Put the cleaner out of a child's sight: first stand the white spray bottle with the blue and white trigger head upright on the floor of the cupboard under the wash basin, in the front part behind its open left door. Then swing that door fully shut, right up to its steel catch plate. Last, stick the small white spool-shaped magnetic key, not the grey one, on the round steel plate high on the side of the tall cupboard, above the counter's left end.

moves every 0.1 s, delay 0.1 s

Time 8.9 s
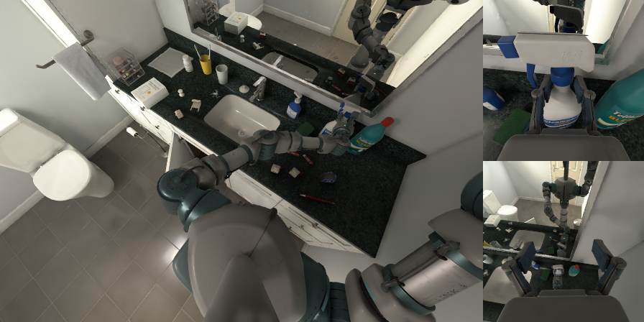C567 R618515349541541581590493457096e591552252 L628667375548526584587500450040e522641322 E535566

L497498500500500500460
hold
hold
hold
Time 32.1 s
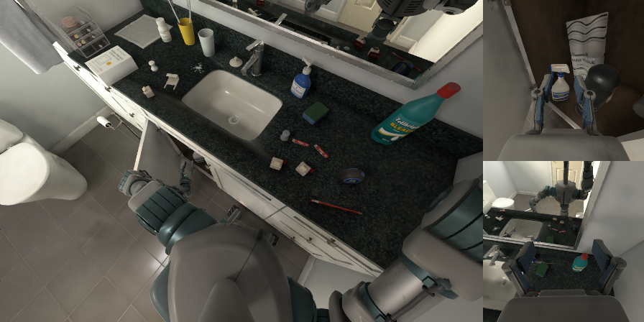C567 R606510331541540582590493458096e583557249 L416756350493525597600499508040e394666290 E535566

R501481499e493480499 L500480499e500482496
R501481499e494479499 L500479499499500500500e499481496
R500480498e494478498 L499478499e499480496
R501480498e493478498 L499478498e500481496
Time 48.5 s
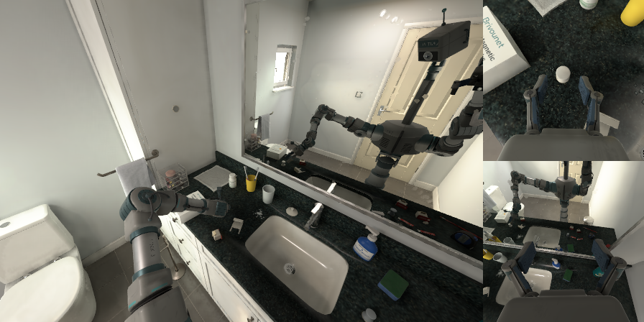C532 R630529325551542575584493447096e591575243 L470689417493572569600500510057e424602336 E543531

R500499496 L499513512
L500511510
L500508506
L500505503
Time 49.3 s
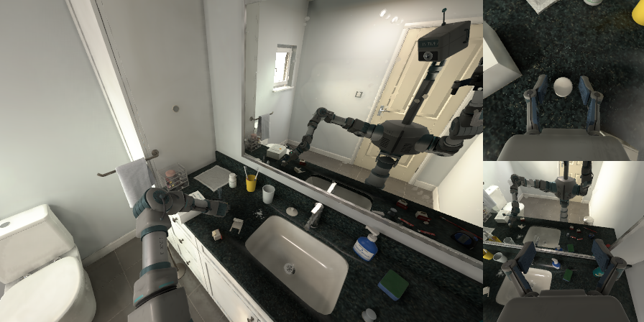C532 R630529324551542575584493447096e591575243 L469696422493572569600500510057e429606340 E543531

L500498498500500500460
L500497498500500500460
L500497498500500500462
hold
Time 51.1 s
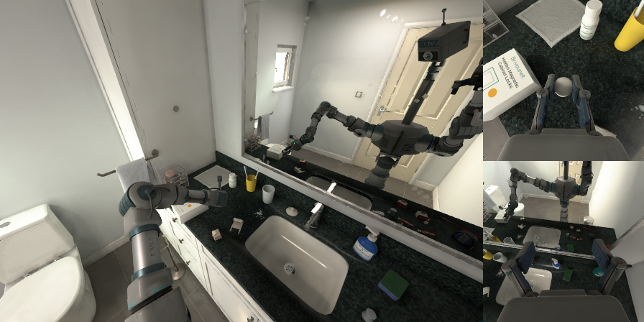C532 R630529324551542575584493447096e591574243 L467668424484561578599513511027e427592334 E543531

L495466510513499513500
L494466510513499513500
L494466510513500513500
L494465510514500513500
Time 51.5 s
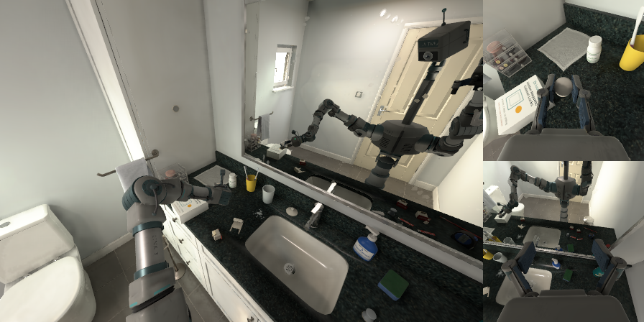C532 R630529324551542575584493447096e591574243 L465655429473542587594529516027e432587333 E543531

L495465510514499513500
L495464510513499513500
L495463510513499513500
L494461510513499513500
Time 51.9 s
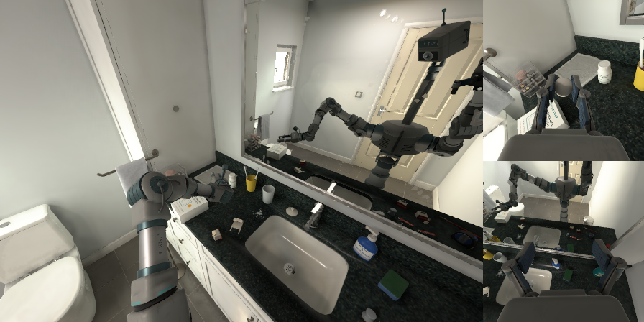C532 R630529324551542575584493447096e591574243 L462640434466518592587543523027e438583333 E543531

L494459511514499512500
L494457512514499512500e508500503
L494457512513500513500e501505504
L493457512513499513500e501505504
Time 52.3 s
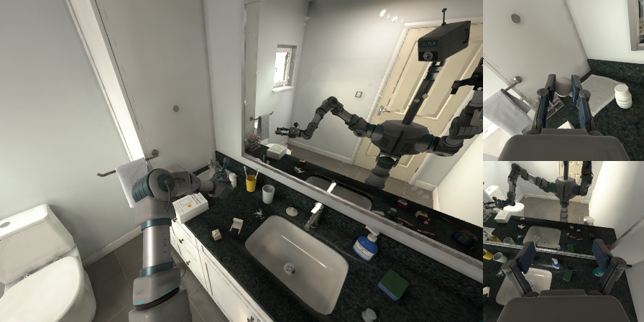C532 R630529324551542575584493447096e591575243 L459623440464493593577554534027e440582334 E543531

L493457511513499513500
L494456511513500513500e505505505
L494456511514500513500e501509506
L494458511513499512500e504509507
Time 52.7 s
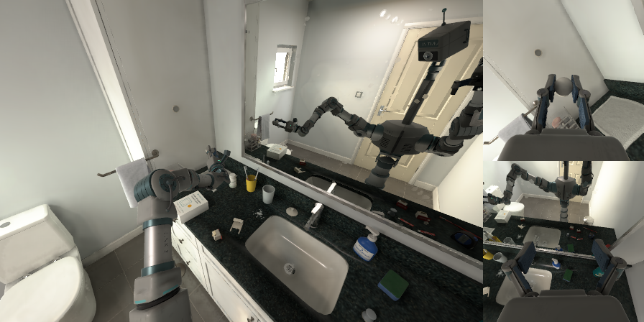C532 R630529324551542575584493447096e591575243 L456605446467470589565561545027e441583335 E543531

L494461510512499511500e509506506
L496467507510500510500e511505506
L497472505508500508500
L498480503506500505500
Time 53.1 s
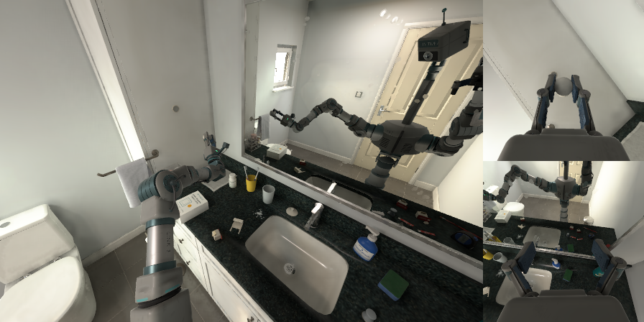C532 R630529324551542575584493447096e591575243 L454590451473451583555563555027e444584336 E543531

L498487501504500503500
L499493499
hold
hold
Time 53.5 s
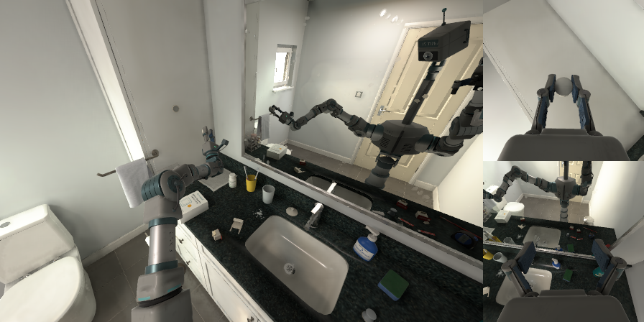C532 R630529324551542575584493447096e591575243 L454586452475446580552562558027e444585336 E543531

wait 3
L500497497
L500497496
hold
hold
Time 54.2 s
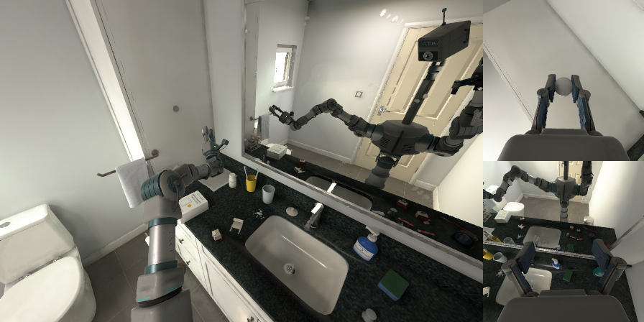C532 R630529324551542575584493447096e591575243 L454586452475446580552562558027e444584336 E543531

hold
B500503500
B499512500
B499525500
L494501502500500500500 B498538500
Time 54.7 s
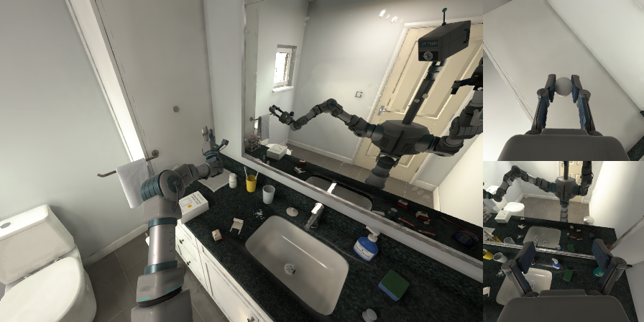C532 R630530325551542575584494447096e586575246 L453585452475446580552562558027e440585340 E543531

B498549500
B497557500
B497562500
B497563499
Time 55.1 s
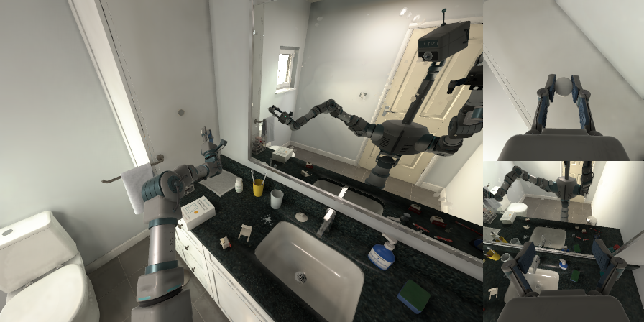C532 R628529326551542575584494447096e583574248 L451586454475446580552563558027e438586342 E543531

B498562499
B498557500
B497551500
B498543500
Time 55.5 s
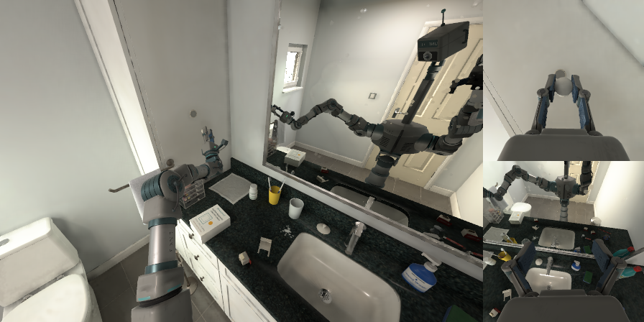C532 R630529324551542575584493447096e590574243 L453587452475446581552563558027e444584336 E543531

B499532500
B499520501
hold
L506493492
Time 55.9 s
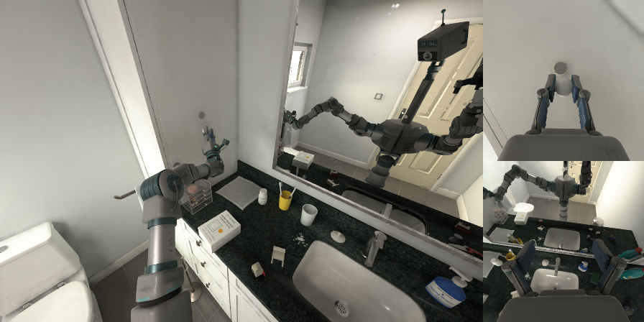C533 R632529322551542575584493446096e596575239 L456587450475446580552563558027e448583333 E543531

hold
hold
R495500500
hold
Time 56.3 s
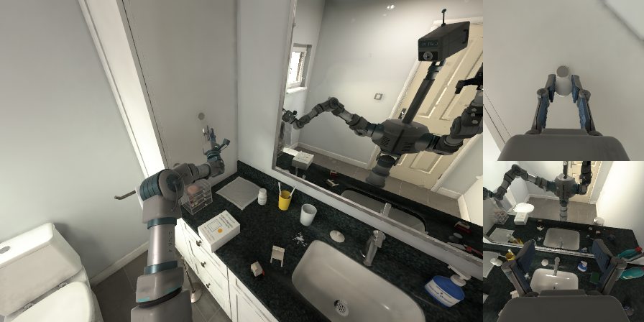C532 R632529323551542575584494447096e592575243 L455585451475445580552562559027e444584336 E543531

hold
hold
hold
hold
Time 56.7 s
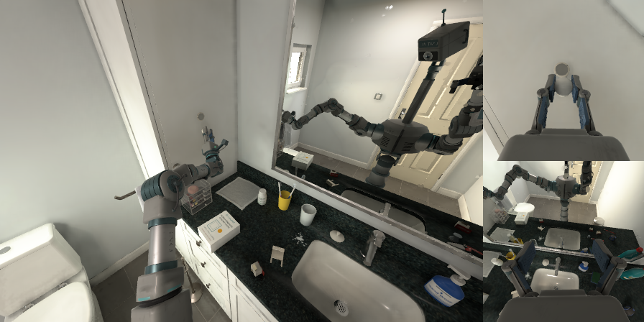C532 R630529324551542575584493447096e591575243 L453586452475446580552562558027e444585336 E543531

R502500495 L501492499500501500500 B500500500
L501488504499502499500
L500482511498503498500
L499478516498504498500
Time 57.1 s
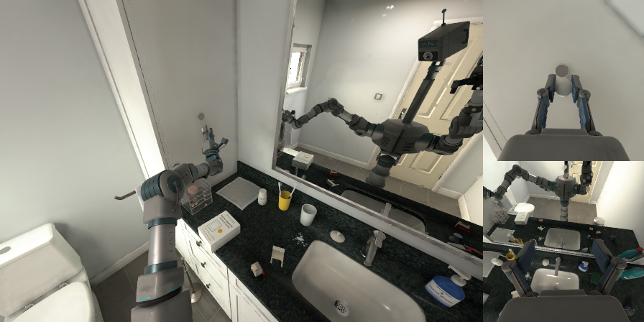C532 R630529324551542575584493447096e591575243 L453584454476447581554562557027e445585337 E543531

R499499498 L498475518497505498500
L497477517497505497500
L495482514
L493488511499502499500
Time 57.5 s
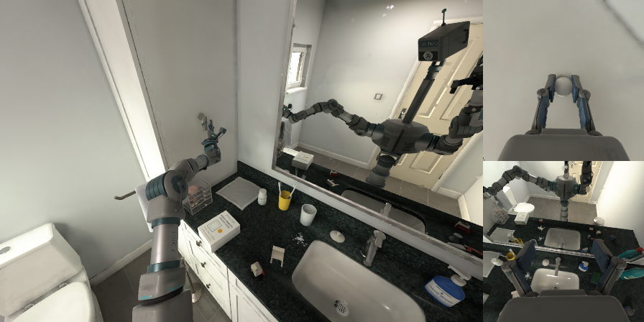C532 R630529324551542575584493447096e591575243 L452575463479451584560562551027e448587339 E543531

L493494507
L495497502
L497497499
hold
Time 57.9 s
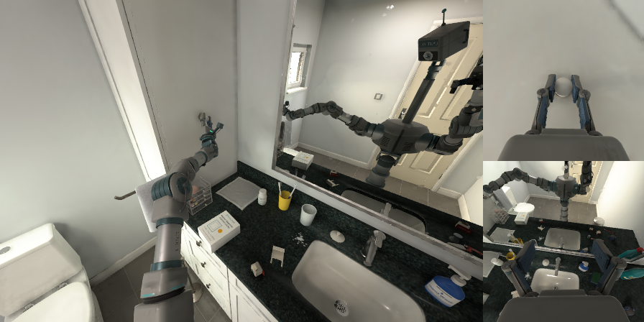C532 R630529324551542575584493447096e591575243 L449573466480452585561562550027e449589340 E543531

hold
R500499497
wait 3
L501498496
hold
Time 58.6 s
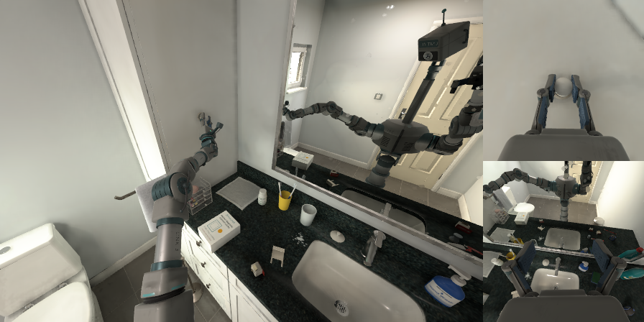C532 R630529324551542575584493447096e591575243 L449573466480452585561562550027e449589340 E543531

hold
hold
L499497498
L497497499
L496498500
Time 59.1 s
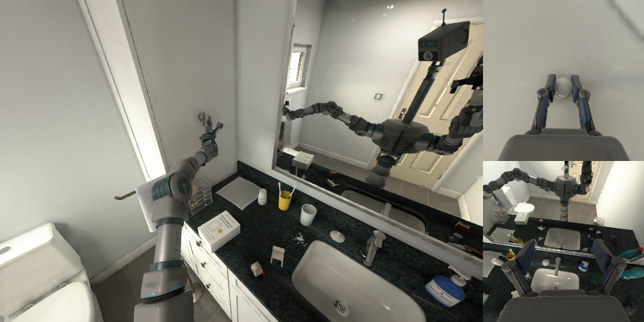C532 R630529324551542575584493447096e591575243 L449573466480452585561562550027e449590340 E543531

L495498501
L496498501
L496498500
L496498500
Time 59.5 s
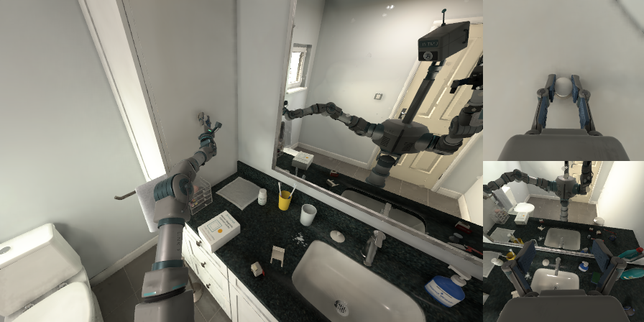C532 R630529324551542575584493447096e591575243 L447573468480452585561562550027e449592341 E543531

L496497500
L500497496
hold
hold
